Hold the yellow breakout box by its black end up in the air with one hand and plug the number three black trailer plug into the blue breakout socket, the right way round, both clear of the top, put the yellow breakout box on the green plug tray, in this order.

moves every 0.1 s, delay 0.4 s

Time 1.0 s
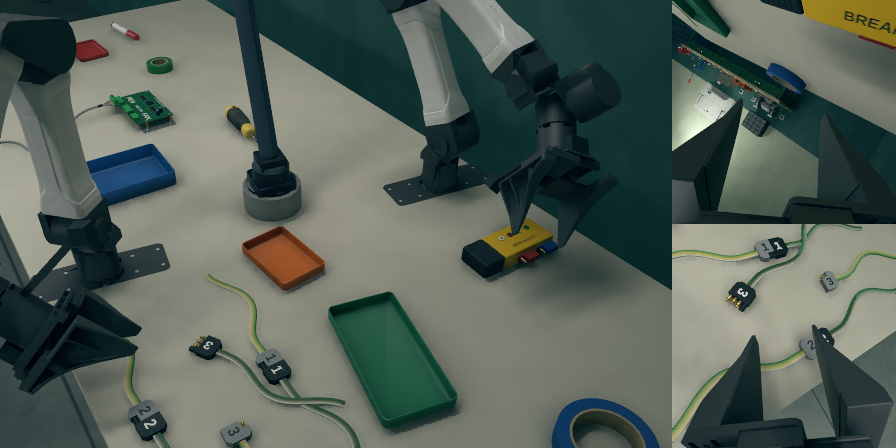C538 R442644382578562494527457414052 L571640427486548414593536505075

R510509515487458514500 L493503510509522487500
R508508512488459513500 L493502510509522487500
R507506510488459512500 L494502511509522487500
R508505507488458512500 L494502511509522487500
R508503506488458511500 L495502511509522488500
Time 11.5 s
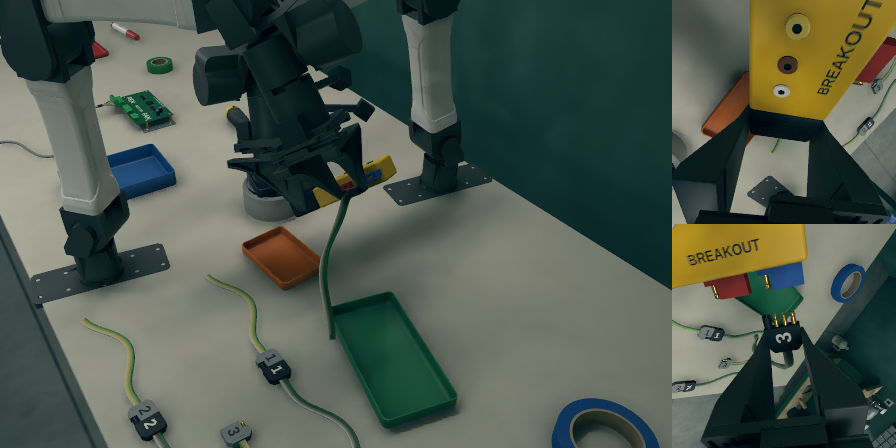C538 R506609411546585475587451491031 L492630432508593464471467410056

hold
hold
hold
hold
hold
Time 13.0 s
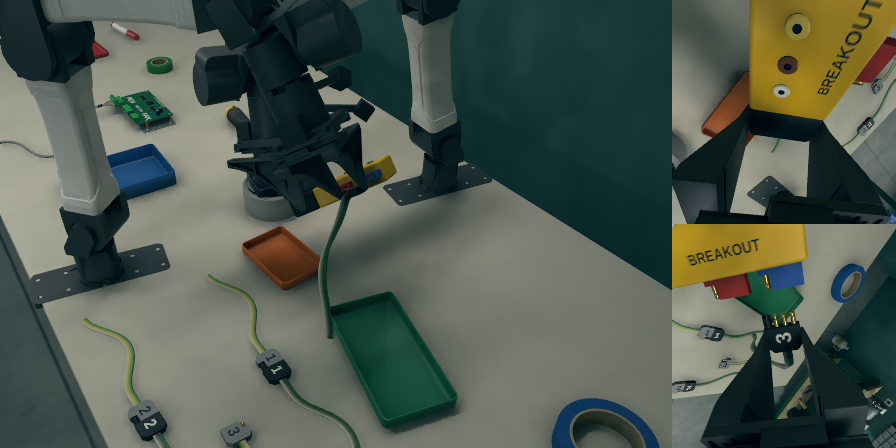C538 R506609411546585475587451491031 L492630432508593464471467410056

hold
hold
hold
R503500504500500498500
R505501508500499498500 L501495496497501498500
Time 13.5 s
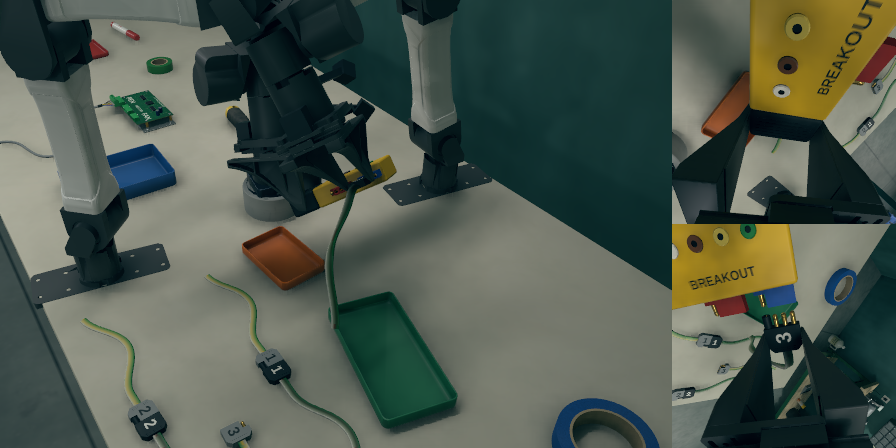C538 R508608415548584474585448490031 L492630432508593464471467410056

R504502513501497498500 L499493492495503498500
R503502517504496499500 L497490487493504499500
R503504522506494500500 L494488483491506499500
R503505527507492500500 L491485480490508498500
R503505528508492500500 L492485479489508498500
hold
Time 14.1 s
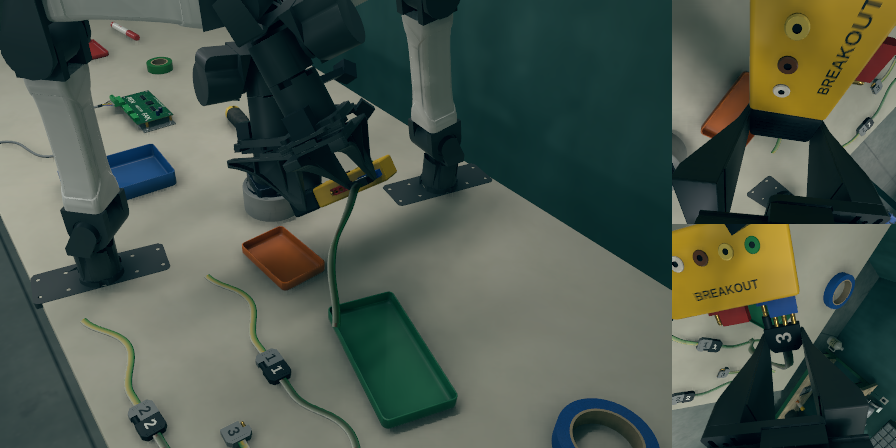C538 R509609417550583475584447491031 L492630432508593463471467410056

hold
hold
hold
R503506536509489501500 L489481474487509499500
R503507545511486501500 L487477470484511499500
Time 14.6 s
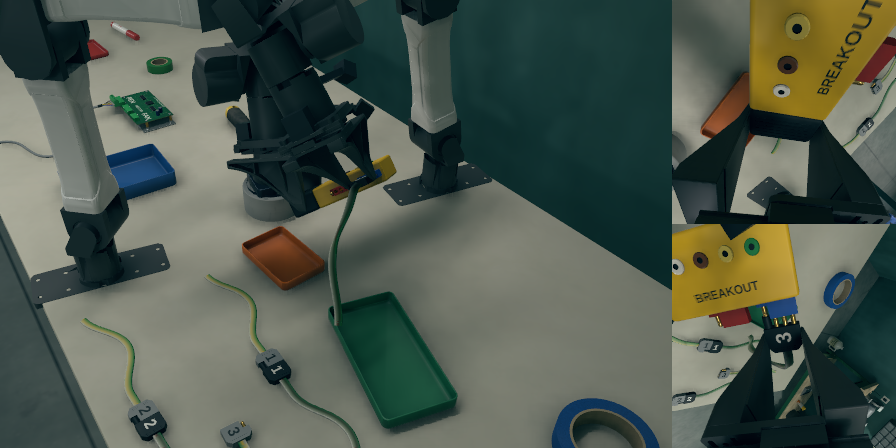C538 R509609417550583476584447490031 L491630432508593463471467410056

R504507554512480503500 L483473465482513499500
R504507561514476504500 L482469460479514499500
R501510567521483502500 L480466457478516498500
R499512571527489499500 L479463454476516498500
R503510572521479502500 L479463454476517498500
R508507571513466506500 L479462453
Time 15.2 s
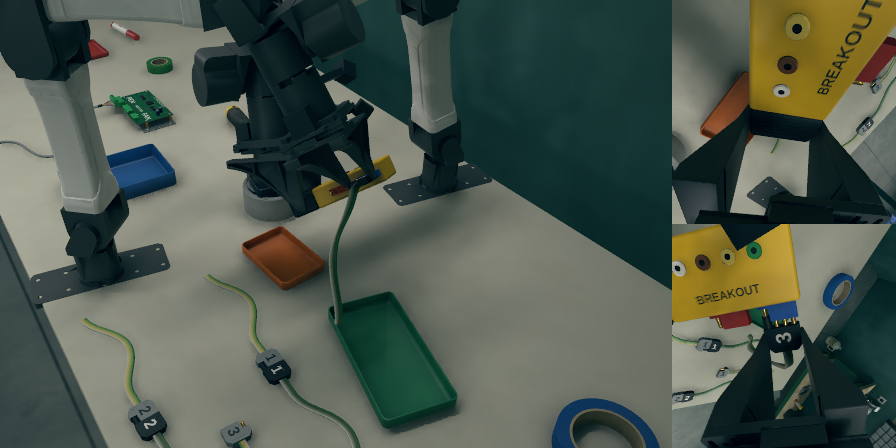C538 R509609418549584476585448494031 L492630431508592463471466411056

R505509571518474503500
R500512572528488499500
R503510572525481500500
R507507572517466505500
R504509572521473503500
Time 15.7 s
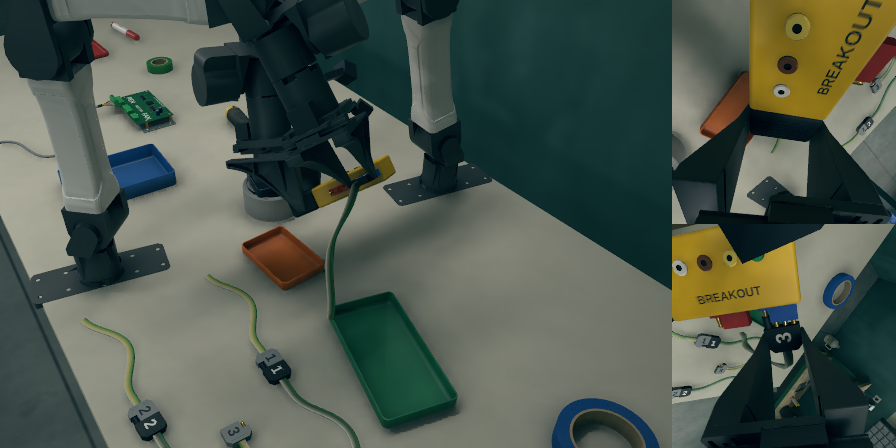C538 R509609419548584474586450497031 L492630431508592462471466411056

R499512572529488499500
R502510573526481500500
R507507573518467505500
R504509573521474503500
R500512573529488499500
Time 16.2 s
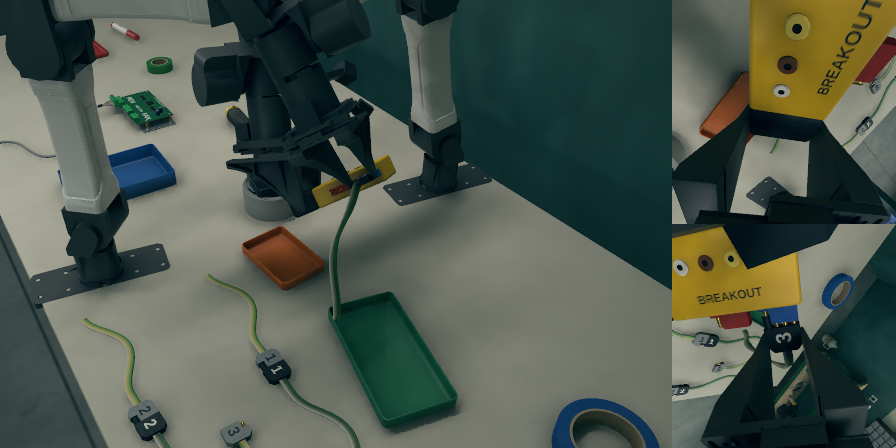C538 R509609419549583474585448495031 L491630431508592462471466411056

R503510572526481500500
R508507572518466505500
R504509572522473503500
R500512572529488498500
R503510572525481500500
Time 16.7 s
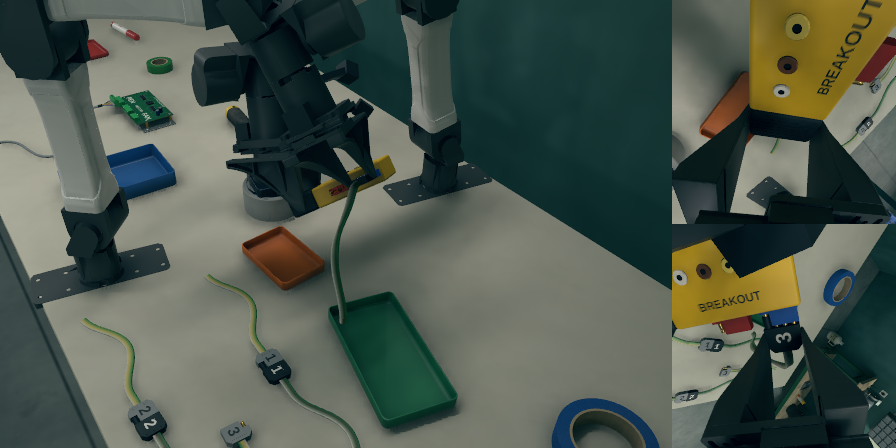C538 R509610419549583473584447489031 L491630431508592462471466411056

R507507572518467505500
R504509572522473503500
R500511572529488498500
R503510572525481500500
R507507572518467505500
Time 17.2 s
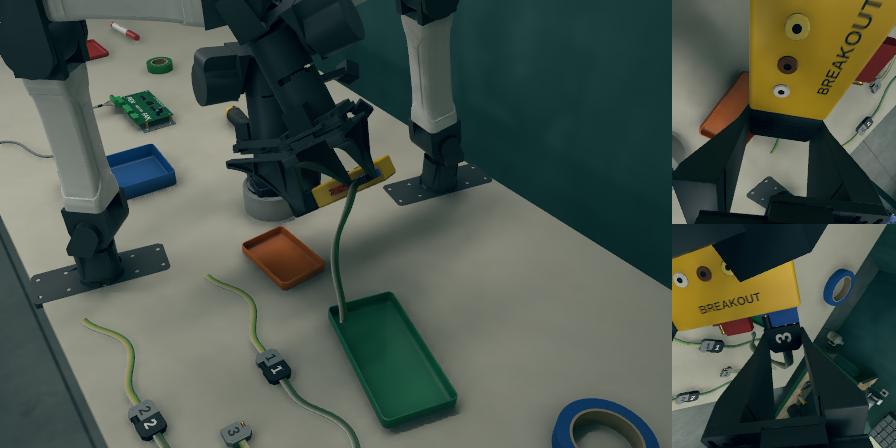C538 R509610420549583474585448493031 L491630431508592462471466411056

R504509572522473503500
R499512571529487498500
R501511571526483499500
R505509572520471504500
R505510572521471504500
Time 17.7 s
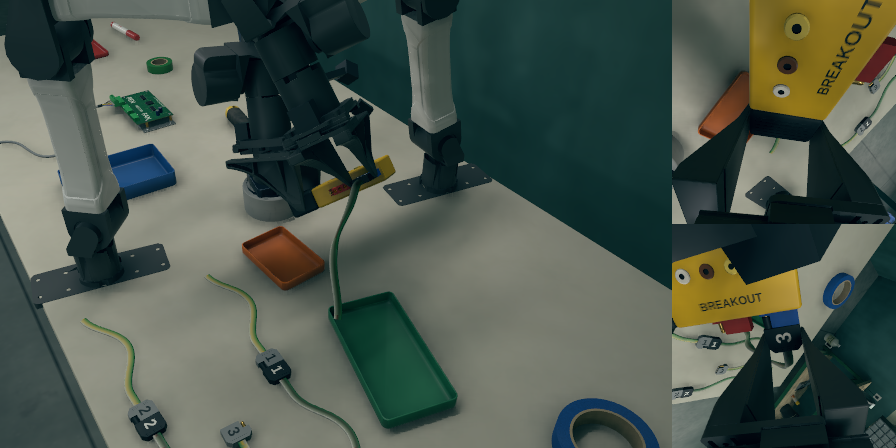C538 R510610420548584474586450496031 L491630431508592462472465411056

R504510570524478502500 L480464455
R503509564523482501500 L482467459479516498500
R504508555519482501500 L485472464482514498500
R504506538513487500500 L490480475487510498500
R504503518508494498500 L496488487493506498500
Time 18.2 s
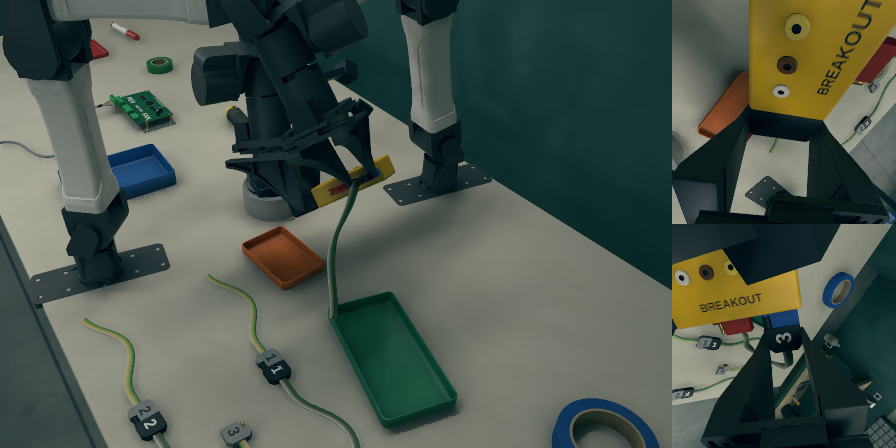C538 R509609420549583474585448494031 L491630431508592462471465411056

R503499499502499498500 L503496499499501498500
R501495482497504497500 L508501509504497498500
R501494480496505498500 L509502511505496498500
R501494483496504497500
hold
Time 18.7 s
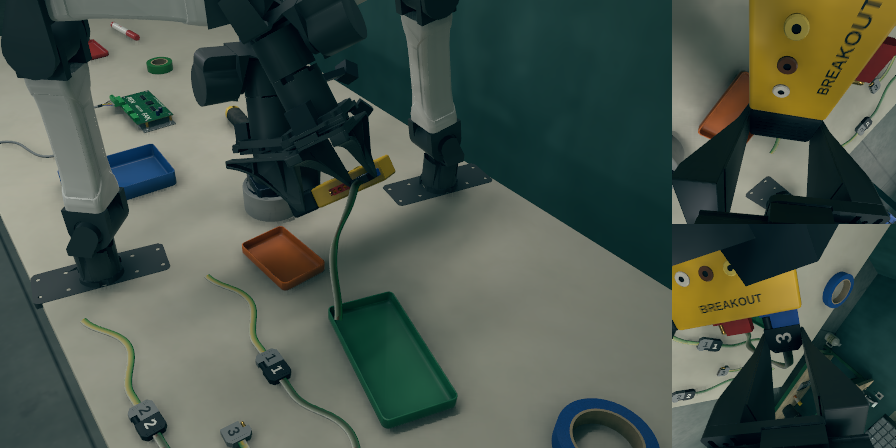C538 R509610419549583473585447492031 L491630432508592463471466410056

hold
R502496492499501498500 L503498502501499499500
R503498500501499499521 L500496497498501499500
R503498502501499498500 L500495497498502499500
hold
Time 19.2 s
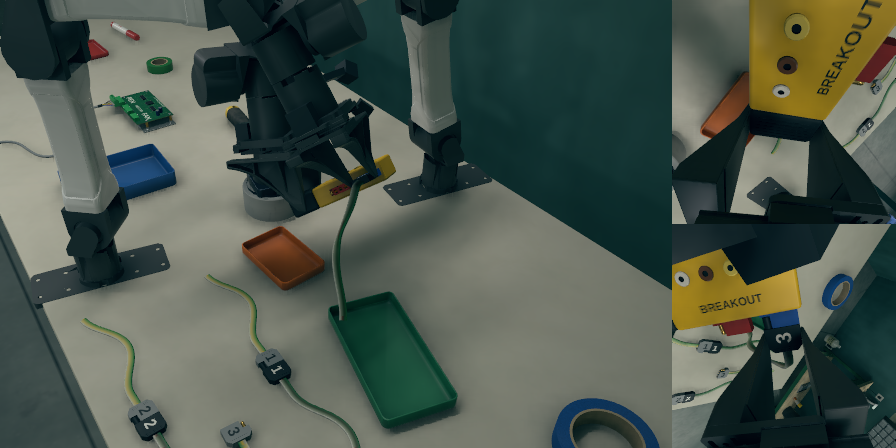C538 R509610418549583472584447492031 L492630432509593464471468410056

hold
R499498498500500500500
R494490496
R489482493
R484477485499502498500
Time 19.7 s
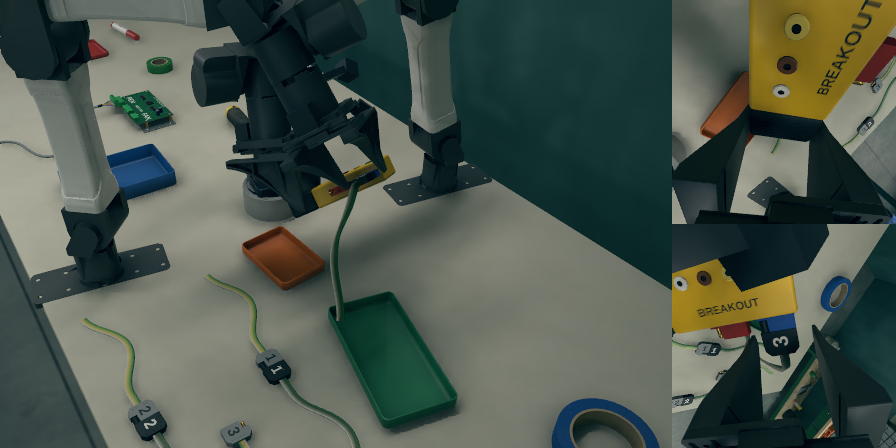C538 R510609419550582474584446492052 L491630432508593463470467410056

R479479477498504498500
R469482466496506497500
R461486458495507497500
R454491454495508497500
R452495453495509497500
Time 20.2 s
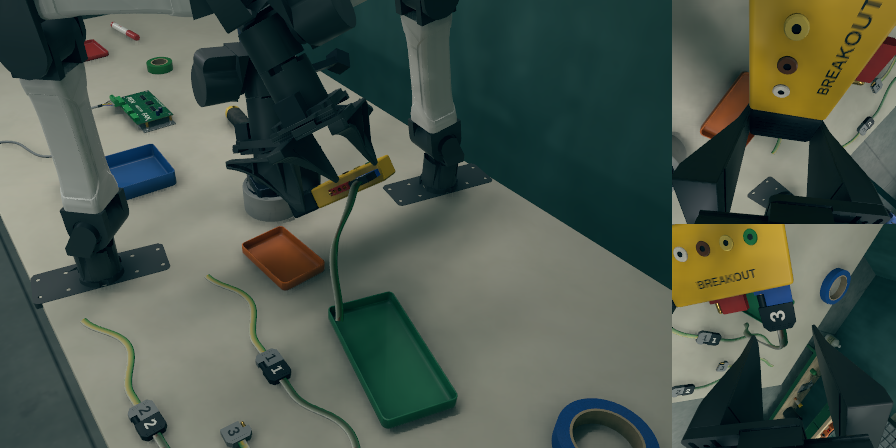C538 R506604415550582473584446491052 L491630432508593463470467410056

R451497455494509498500
R450498457494509498500
R447500458493509497500
R446501460493509497500 L502496498498499500500
R445503461492510498500 L504497496498492502500
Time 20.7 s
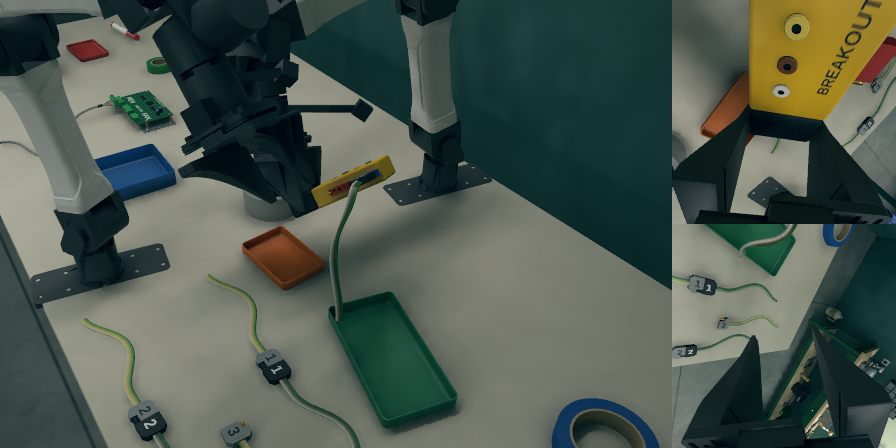C538 R487599393549577459579441485052 L491630432508593463470467410056

R446503463491510499500 L508498493497484505500
R453504471492509499500 L513498483495473508500
R464503481494507499500 L518499474494466510500
R479502490496504499500 L520500467494462512500
R491501496498502500500 L522500463494461512500
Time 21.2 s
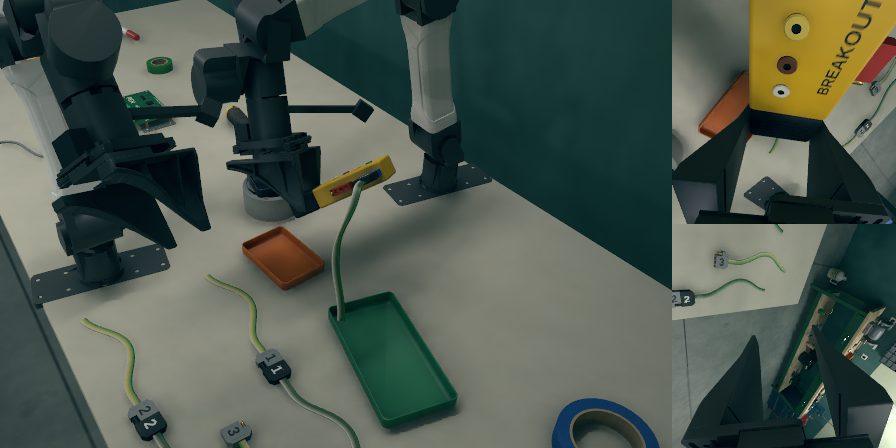C538 R462599373544569443574436479052 L492631432508593464477466409056

L522500460494460512500
L522500459494461512500
L523502458495461512500
L523503458495461512500
L524505456495460512500
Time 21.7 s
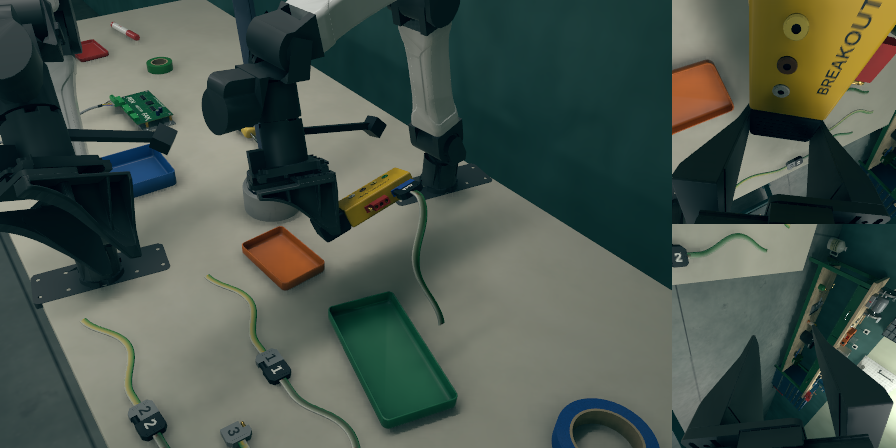C538 R450600366539565434572434478052 L500632419512592464537462415056

L524506457495460512500
L524508458496460512500
L523511458496460513500
L523516459496461513500
L521521463496462512500
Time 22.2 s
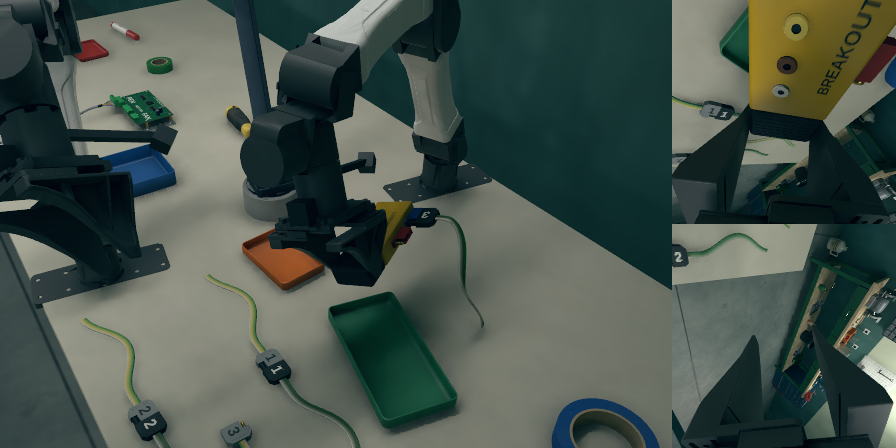C538 R450600366539565434572434478052 L509636399515593465587471460056

L517524472497468510500
L512523481498477507500
L507514490498487504500
hold
hold
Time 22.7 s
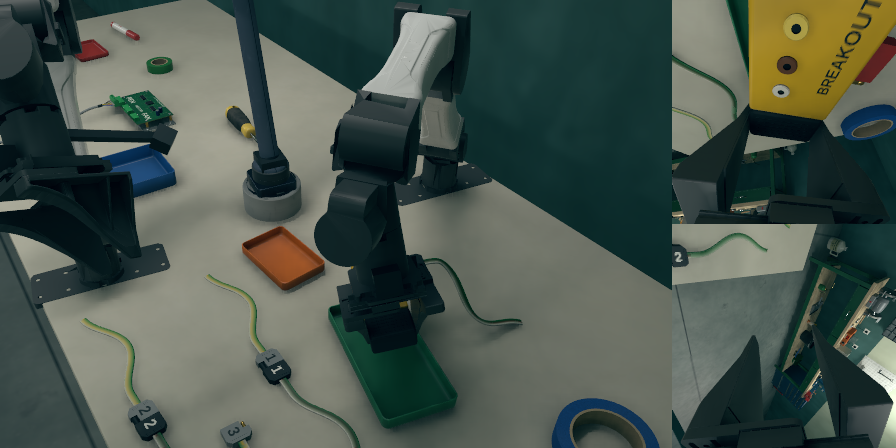C538 R450600366539565434572434478052 L519644381516594469597490522056

hold
L502509500501500502500
L503520500502499503500
L502524500
L502521500
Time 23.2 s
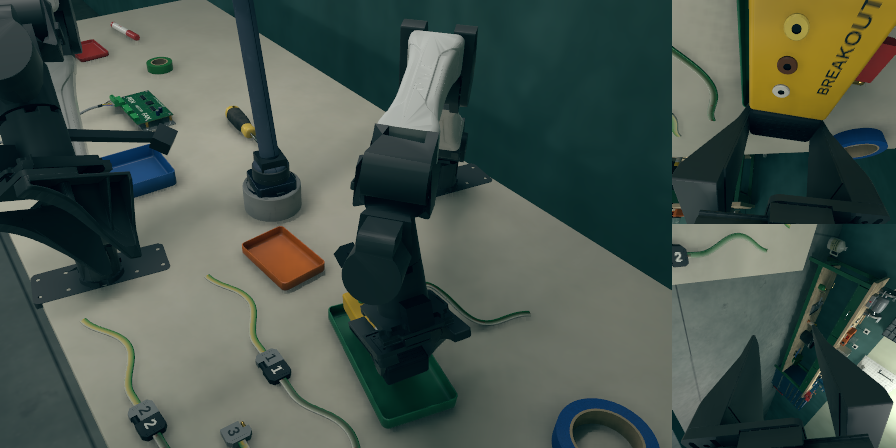C538 R450600366539565434572434478052 L521650377517594470593495537056

L502517501500500500500
L502514502501500500510
L502510502502500500507
hold
hold
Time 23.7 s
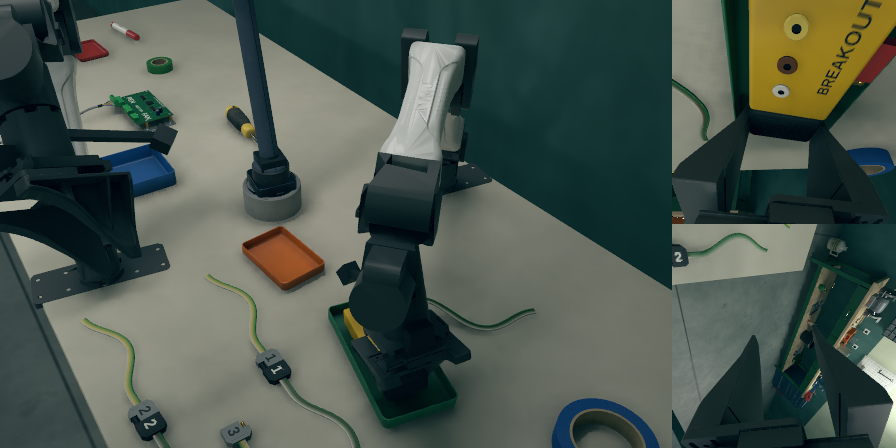C538 R450600366539565434572434478052 L522659377515595472592496538056

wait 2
L502492503501500500500
L501476504500500500500
L500456504493500502500
L499441502485499504512
L498437501476499506500
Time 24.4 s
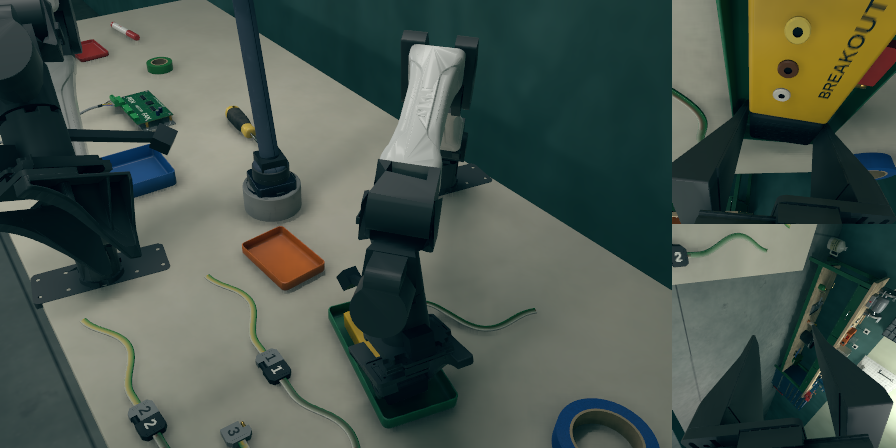C538 R450600366539565434572434478052 L522660377515595472592497538063

L496445500471500507500
L496460502471501507500
L497474502475500506500
L499488502485500504500
L501496502
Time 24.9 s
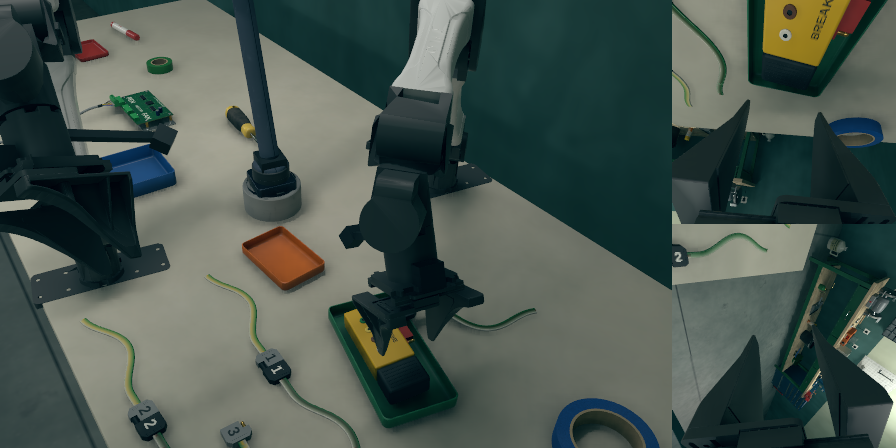C538 R450600366539565434572434478052 L521640378511588453592509538063

hold
hold
hold
L499497501
hold
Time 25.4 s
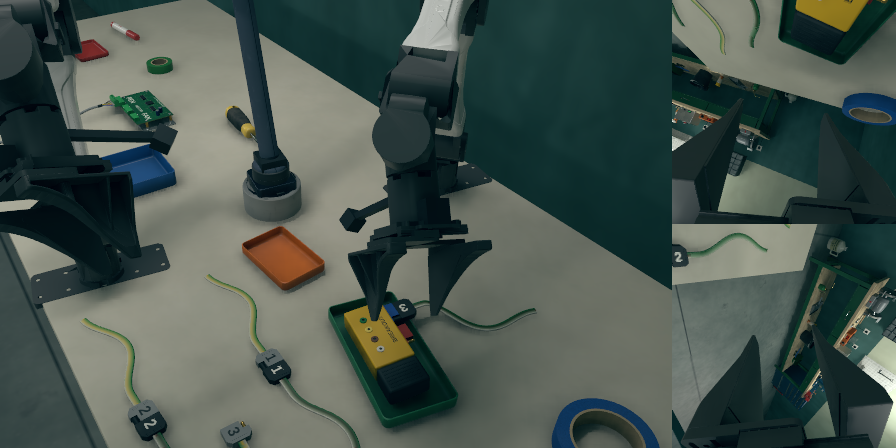C538 R450600366539565434572434478052 L521631378505572431591526533075

hold
hold
hold
hold
hold
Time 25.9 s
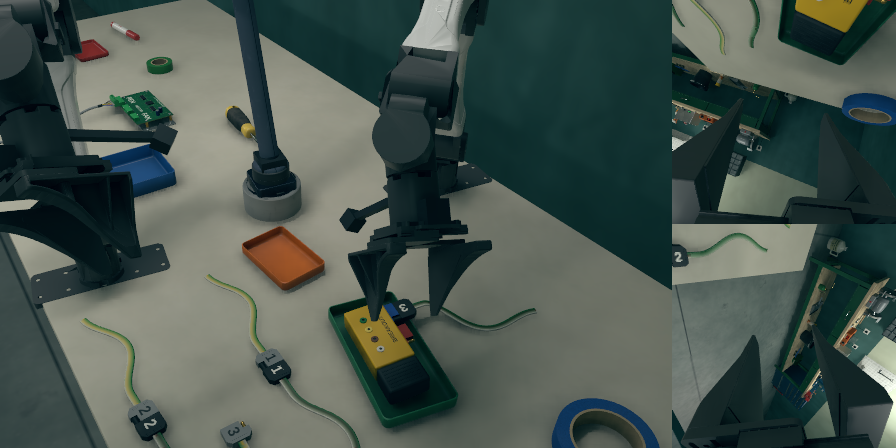C538 R450600366539565434572434478052 L520631378505572431591525533075

hold
hold
hold
hold
hold
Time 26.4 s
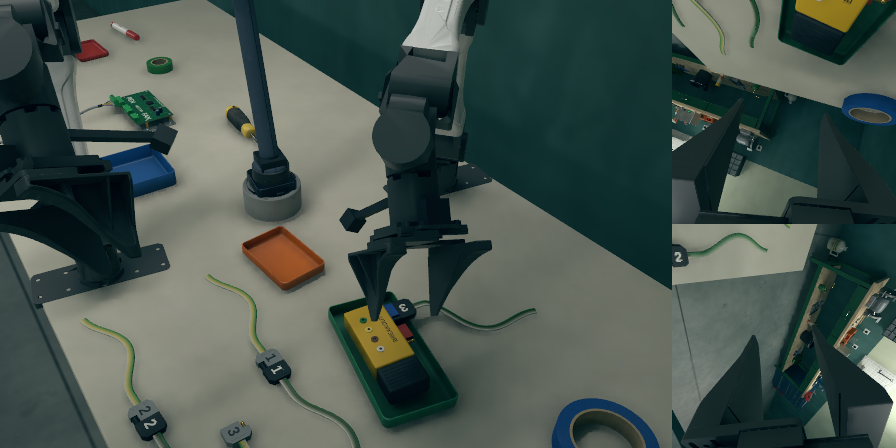C538 R450600366539565434572434478052 L520631378505572431591525533075

done
